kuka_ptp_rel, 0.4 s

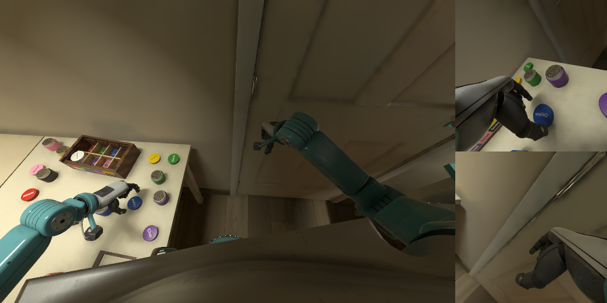R joints 23 33 -33 126 11 -92 48, 445 -199 142, 1 0 -100, 99 -10 1, 33, tips 16 14 124, 15 79 125, 6 44 74. L joints -18 49 -4 120 45 -48 -4, 348 307 42, 0 0 -100, -88 47 0, 41, tips 15 -9 124, 15 -86 126, 6 -44 75. Torso joints 328. Base. Head -9 57. Camera 130 -11 620, 53 -8 -84, -16 -99 0

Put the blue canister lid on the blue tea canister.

R: GRIP(32.6)
L: PTP_REL {A1 1.04, A2 -1.69, A3 -2.65, A4 -4.37, A5 -0.54, A6 3.17, A7 -2.48}
L: GRIP(41.5)
